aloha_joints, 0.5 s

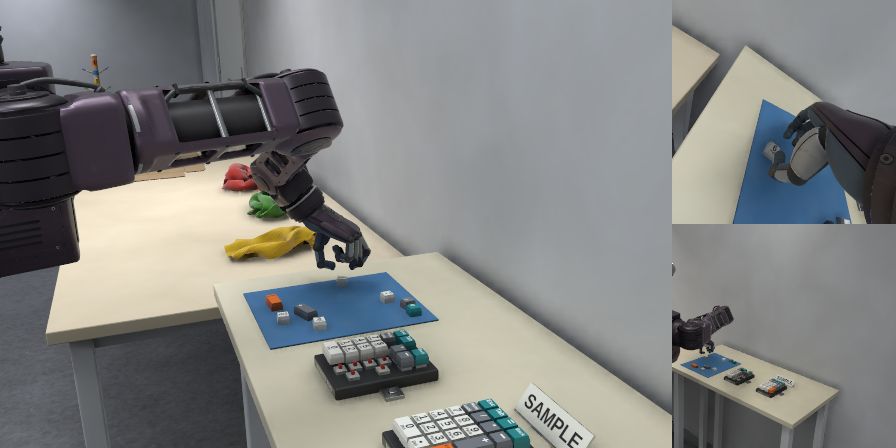R joints 92 -2 -119 79 65 -81 124, 540 54 25, 0 0 -100, 83 -57 0, 11, tips 14 23 90, 14 56 92, 5 37 62, -8 33 56, -18 33 50. Torso joints 673. Base. Camera -20 -859 428, 50 82 -29, 85 -53 -4
[1.614, -0.040, -2.068, 1.378, 1.126, -1.412, 2.165, 0.14, 0.014, 0.023, 0.090, 0.014, 0.056, 0.092, 0.005, 0.037, 0.062, -0.008, 0.033, 0.056, -0.018, 0.033, 0.050, 0.673, 0.000, 0.000, 0.000]

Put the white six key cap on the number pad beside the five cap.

[1.561, -0.040, -2.060, 1.351, 1.077, -1.410, 2.163, 0.14, 0.014, 0.023, 0.090, 0.014, 0.057, 0.092, 0.005, 0.037, 0.061, -0.008, 0.033, 0.056, -0.018, 0.033, 0.049, 0.671, 0.000, 0.000, 0.000]
